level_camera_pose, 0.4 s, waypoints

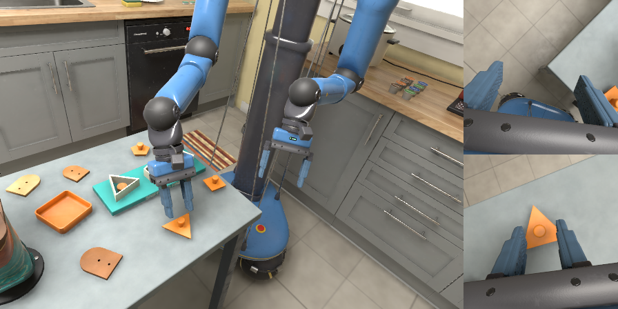R -37 540 461, 27 87 -42, -84 0 -55, 40. L 213 496 564, -9 89 -45, -98 0 19, 94. Camera 610, 10 61 78, 99 -16 0
R491635365527587458416500445040 L553624391491589455402500519094

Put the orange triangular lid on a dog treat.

R493639364527586458416499445040
